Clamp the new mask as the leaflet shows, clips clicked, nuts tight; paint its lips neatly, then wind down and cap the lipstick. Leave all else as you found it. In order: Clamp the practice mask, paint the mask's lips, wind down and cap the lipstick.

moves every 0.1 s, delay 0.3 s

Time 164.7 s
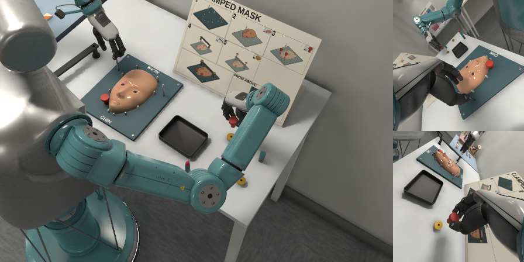C558 R529768424501600500438501578018t515530624i525564625m507562625e507746356 L436760485500600499418500558038t515480625i524427625m506427625e353697525

R444500512500474501500e502498515
R444500512500474501500e501499520
R445501512500474501500e501497524
R444500513500473501500e500498530
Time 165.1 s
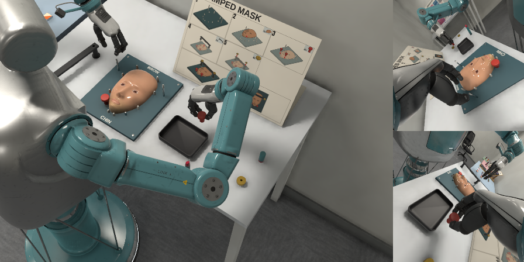C558 R503768430501600500410501544018t515530624i525564626m507562625e508745359 L436759487500600499415500552038t515480625i524427625m506427625e351696525

R444500513500473501500e499496534
R445500512500474501500e497497537
R445500512500475501500e495494539
R445502512500474501500e490495544
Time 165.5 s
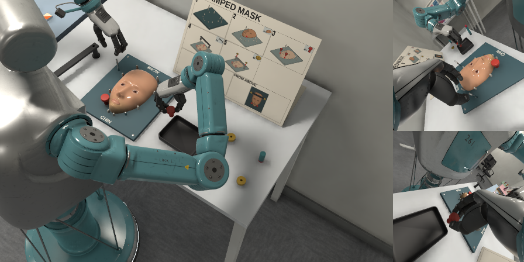C558 R479768435501600500400501507018t515530624i525564626m507562625e508744372 L436759487500600500415500552038t515480625i524427625m506427625e351696525

R447505511500473501500e487493545
R458513509500477501500e486498537
R472518506500484501500
R486513503501491501500t504527490i496484495
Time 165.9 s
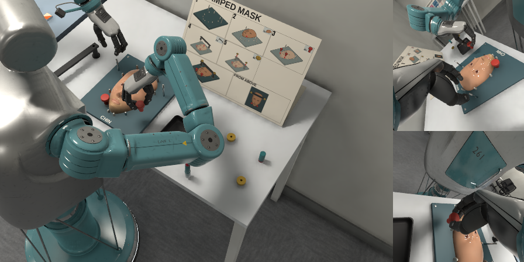C558 R458769439500600500404500473018t515530624i525564626m507562625e506742385 L436759487500600500415500552038t515480625i524427625m506427625e351695525

R495505501501497500500
Rt504524491i497485495m499489495
Rt503523492i498486495m499490496
hold
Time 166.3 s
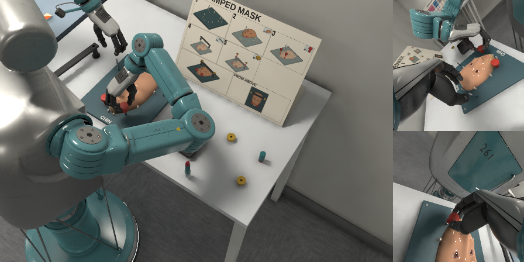C558 R448774442500600500412500453018t516530624i524564626m507562625e501742397 L436759487500600500415500552038t515480625i524427625m506427625e351696525

R500504501t502524491i498485495
R500507503
R500508503t502525491m500490496
R500506502t503526490m500489495
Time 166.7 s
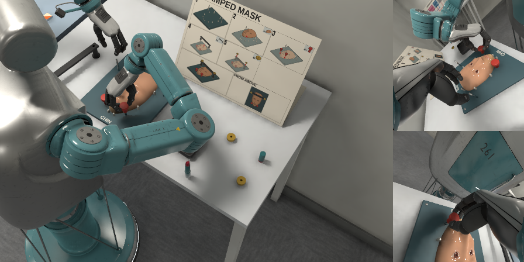C558 R448775442500600500411500454018t517530624i524564626m506561625e500743397 L436759487500600500415500552038t515480625i524427625m506427625e351696525

R500504500i496484494
R499502500
R499502499
hold
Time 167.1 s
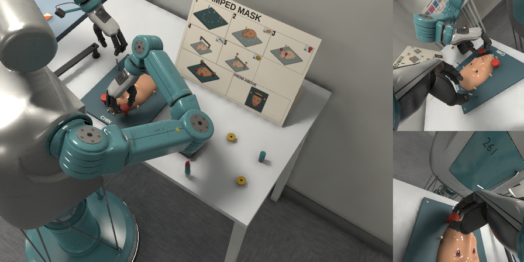C558 R448778443500600500411500454018t516530624i525564626m506561625e500744397 L436759487500600500415500552038t515480625i524427625m506427625e351696525

R501501499
R501501499
R501502500
R500502501
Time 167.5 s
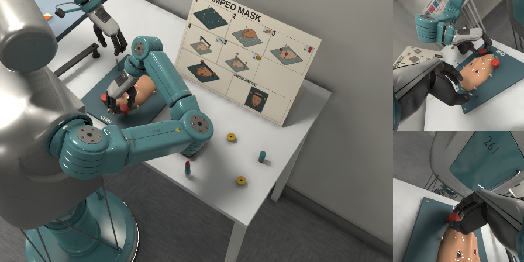C558 R448778442500600500411500454018t516530624i524564626m506561625e500744397 L436759487500600500415500552038t515480625i524427625m506427625e351696525

hold
hold
hold
R500504500t502527490
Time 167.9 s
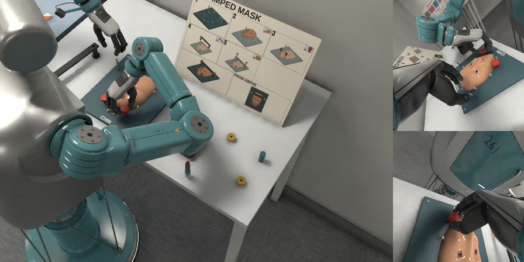C558 R448779443500600500411500454018t517530624i523564626m506561625e500744396 L436759487500600500415500552038t515480625i524427625m506427625e351696525

R500507500
R500509500
R501509500
R501509499
R501510499
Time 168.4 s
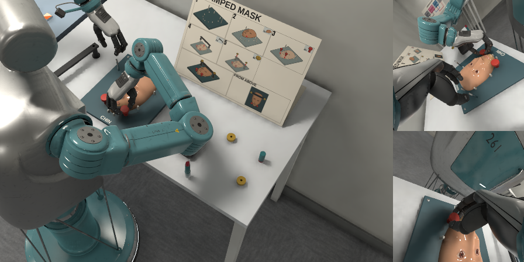C558 R448781443500600500411500454018t516530624i523564625m506561625e499745396 L436759487500600500415500552038t515480625i524427625m506427625e351696525

Rt502528489i498485495m499488495
hold
R501505499
R501501499
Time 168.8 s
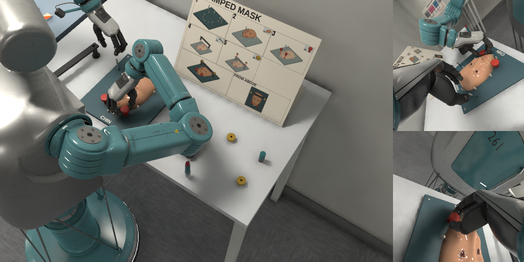C558 R448781443500600501411500454018t516529624i524564625m505561624e499746396 L436759487500600500415500552038t515480625i524427625m506427625e351696525

R500499499
R500497499
hold
hold
Rt502521493i498489497m500491496
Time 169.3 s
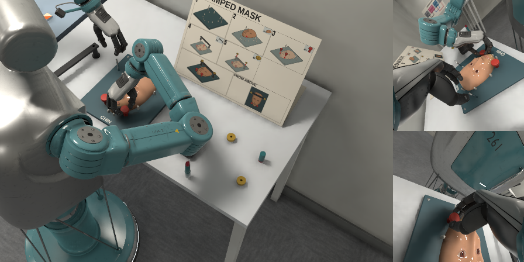C558 R448781443500600500411500454018t516529624i524564625m505561625e499745396 L436759487500600499415500552038t515480625i524427625m506427625e351696525

Rt500507498i500496499m500497499
Rt500499500i500501500m500501500
Rt500499500i500501500m500501500
Rt500499500i500502500m500502500
Rt500499500i500502500m500502500
Rt500495500i500505500m500507500
Rt500492500i500507500m501510500
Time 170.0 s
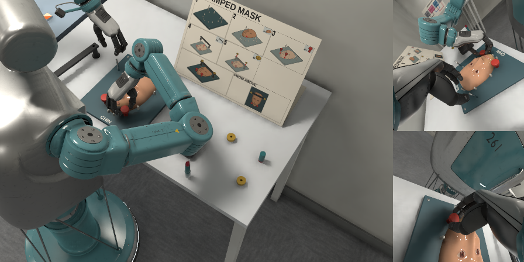C558 R448780443500600500411500454023t515527624i524566626m505563625e499745396 L436759487500600500415500552038t515480625i524427625m506427625e351696525

Rt500494500i500505500m501508500
Rt500497500
hold
hold
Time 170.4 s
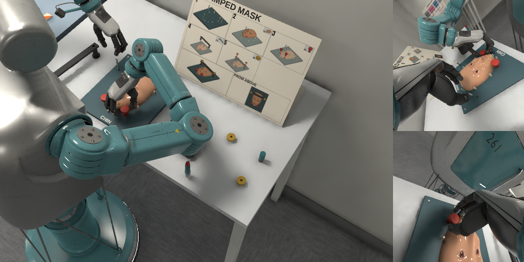C558 R448780442500600500411500454035t515521624i524572626m505571625e499745396 L436759487500600500415500552038t515480625i524427625m506427625e351696525

Rt500501500
R500501500
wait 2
R500501501
hold
R500500500
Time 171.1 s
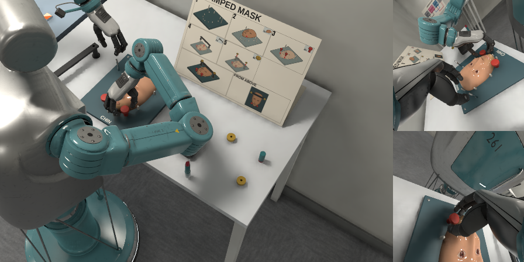C558 R448781443500600500411500454037t515521624i524573626m506573625e499745396 L436759487500600500415500552038t515480625i524427625m506427625e351696525

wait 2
R500490500
R500480500
R500474500
R500475500
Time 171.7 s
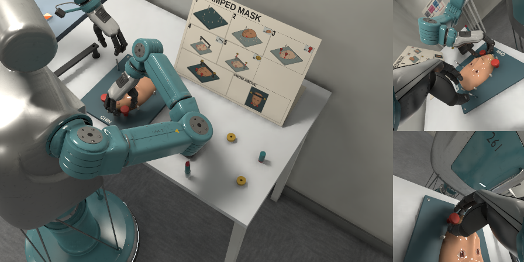C558 R448781443500600500411500454037t515521624i524573626m506573625e499745396 L436759487500600500415500552038t515480625i524427625m506427625e351696525

R500484500
hold
hold
hold
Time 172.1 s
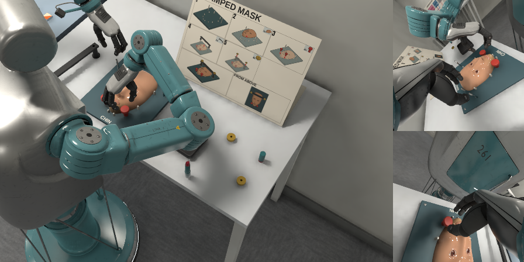C558 R448771443500600500411500454037t515521624i524573626m506573625e500741398 L436759487500600500415500552038t515480625i524427625m506427625e351696525

B500497500
B500487500
B501473500
B502460500
B502450500
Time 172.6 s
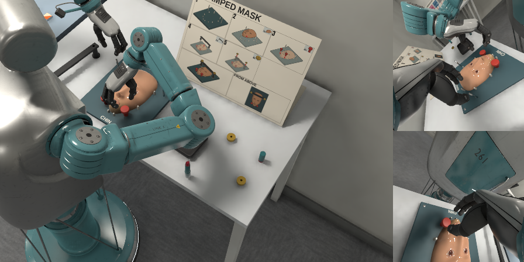C558 R448770442500600500411500454037t515521624i524573626m506573625e501741398 L437759487500600499415500552038t515480625i524427625m506427625e351696524

B502443500
B502440500
B503441500
B503445501
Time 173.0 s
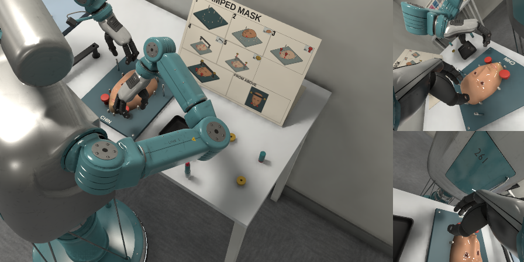C558 R459770431500600500411500454037t515521624i524573626m506573625e512741387 L448759475500600499415500552038t515480625i524427625m506427625e363696513

B502452501
B501461500
B501474500
B500488500
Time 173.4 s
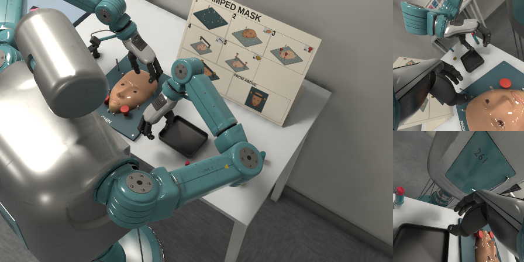C558 R478770413500600500411500454037t515521624i524573626m506573625e531741369 L467759457500600500415500552038t515480625i524427625m506427625e381696495

hold
hold
hold
hold
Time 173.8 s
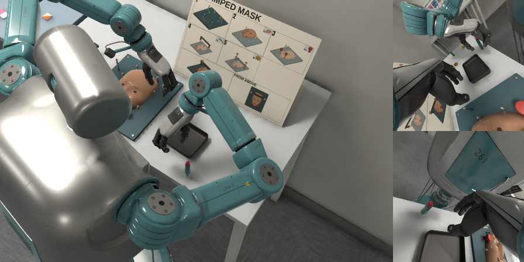C558 R487770404500600500411500454037t515521624i524573626m506573625e540741360 L476759448500600500415500552038t515480625i524427625m506427625e390696486

hold
hold
hold
Re500500500 Le499509502
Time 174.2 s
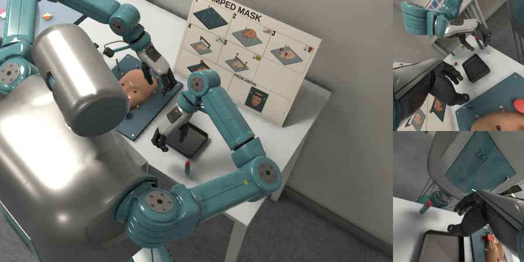C558 R487770404500600500411500454037t515521624i524573626m506573625e539741360 L475759448500600500415500552038t515480625i524427625m506427625e390696486

Le497520503
Le498526503
Le499528502
Le497529502
Le498529501
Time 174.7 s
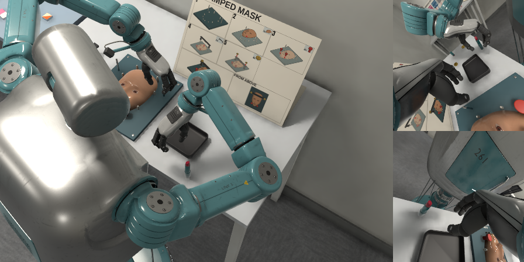C558 R487770404500600500411500454037t515521624i524573626m506573625e539741360 L475759448500600500415500552038t515480625i524427625m506427625e389700487

Le502528499
Le502528498
Le504528497
Le503528497
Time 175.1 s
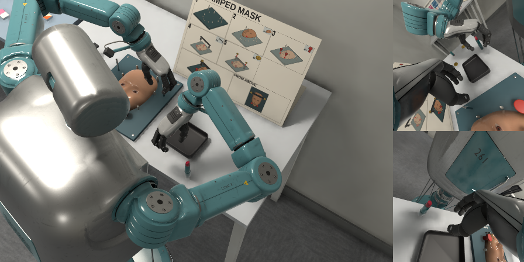C558 R487770404500600500411500454037t515521624i524573626m506573625e539741360 L475759448500600499415500552038t515480625i524427625m506427625e389715487

Le505530495
Le507532493
Le510533491
Le510533490
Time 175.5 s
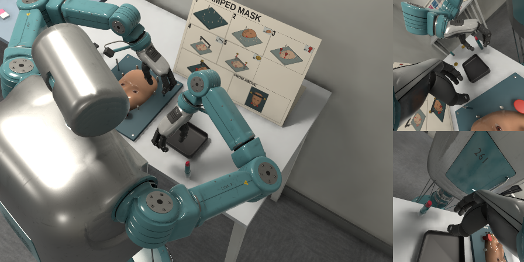C558 R487770404500600500411500454037t515521624i524573626m506573625e539741360 L475759448500600499415500552038t515480625i524427625m506427625e389724487

Le512534488
Le515535485
Le518535482
Le520534479
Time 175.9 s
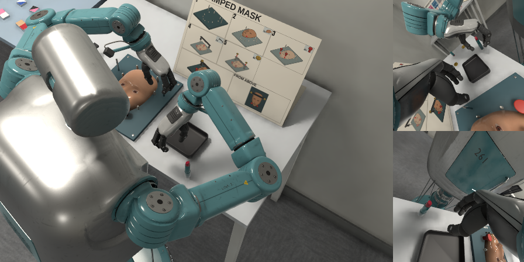C558 R487770404500600500411500454037t515521624i524573626m506573625e539741360 L475759448500600499415500552038t515480625i524427625m506427625e393737483

Le523533476
Le525531474
Le519520481
hold
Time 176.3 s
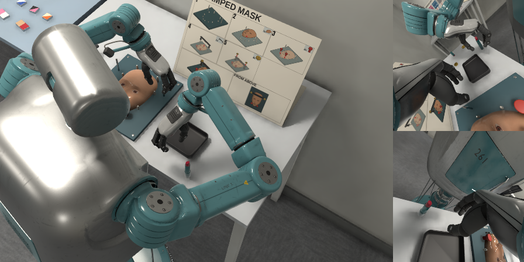C558 R487770404500600500411500454037t515521624i524573626m506573625e539741360 L475759448500600499415501552038t515480625i524427625m506427625e399752476

hold
L499500501
L493501504e489496506
L484502508500501500500e474491511
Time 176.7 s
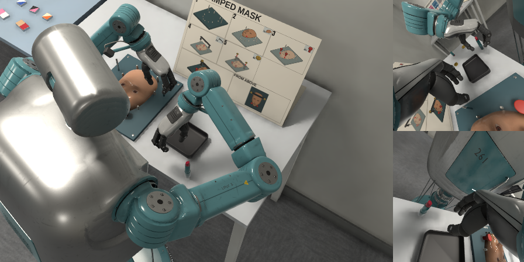C558 R487770404500600500411500454037t515521624i524573626m506573625e539741360 L475759448500600499415500552038t515480625i524427625m506427625e406761468

L472505515500502500500e455484514
L462506521500503500500e445485509
L456507524500503500500
L455507525500503500500
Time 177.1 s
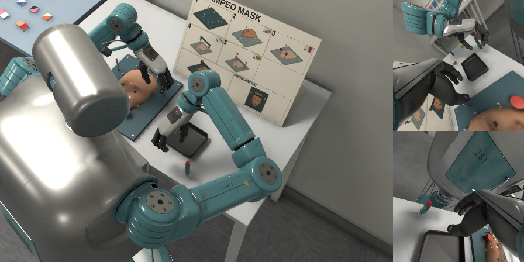C558 R487770404500600500411500454037t515521624i524573626m506573625e539741360 L472760450500600500415500553038t515480625i524427625m506427625e401759470

L455507525500503500500
L454508525500503501500e455491487
L454508525500504501500e461493484
L455508525500504501500e467495483
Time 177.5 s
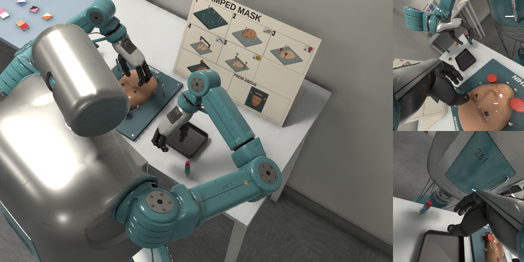C558 R487770404500600500411500454037t515521624i524573626m506573625e539741360 L455762460501600500417501556038t515480625i524427625m506427625e378754471

L454508526500503501500e468491484
L454508526500503501500e469487485
L454508525500503501500e471484486
L454508525500503501500e475484487
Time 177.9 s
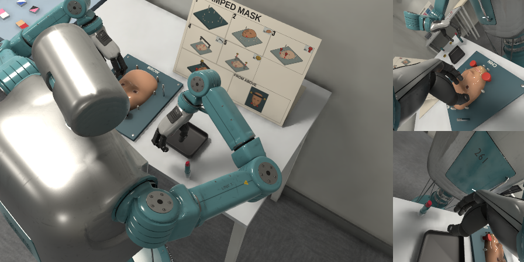C558 R487770404500600500411500454037t515521624i524573626m506573625e539741360 L433766472501600500421501561038t515480625i524427625m506427625e357750463

L455508525500503501500e480485490
L458507523500503501500e482483492
L467506518e486483495
L477504512501501501500e490486497
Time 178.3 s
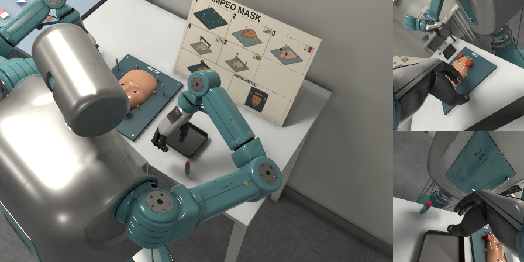C558 R487770404500600500411500454037t515521624i524573626m506573625e539741360 L413769483501600499423501564038t515480625i524427625m506427625e346744458

L488503506
L496501502
hold
hold
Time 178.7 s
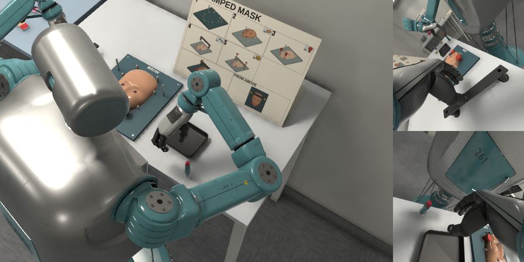C558 R487770404500600500411500454037t515521624i524573626m506573625e539741360 L402771489501600500425501566038t515480625i524427625m506427625e342739456

L501509500499500501500
L501517501t500497500i500503500m500503500
L500519501t500495499i500502499m500502499
L500517500t501489498i499505499m500505498
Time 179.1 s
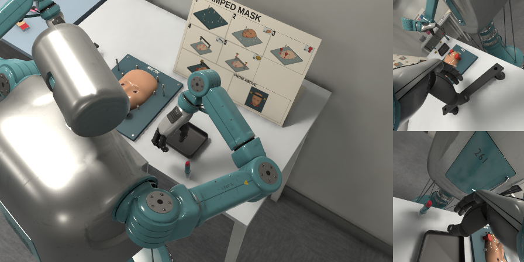C558 R487770404500600500411500454037t515521624i524573626m506573625e539741360 L401771490500600500425500566038t515480625i524427625m506427625e342738456

L500511499t500498500i500501500m500501500
Lt501494499i500503500m500503500
Lt501491498i500505499m500505499
Lt500500501i500501501m500502501
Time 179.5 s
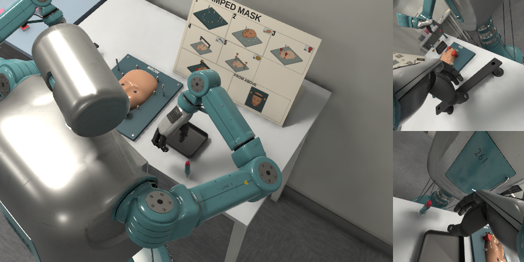C558 R487770404500600500411500454037t515521624i524573626m506573625e539741360 L401779490499600499425500566027t515473623i524430625m506431624e342740455

Lt499500501i500503501m500503501
Lt499501500i500499500m500501500
Lt501486496i499508498m499508497
Lt502475491i498512496m499513495
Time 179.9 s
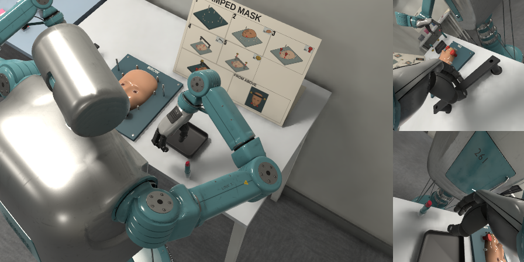C558 R487770404500600500411500454037t515521624i524573626m506573625e539741360 L401779490500600499425500566020t516468623i524433625m506433624e342740455

Lt503474490i498513496m499513495
Lt502476491
Li499513496
hold
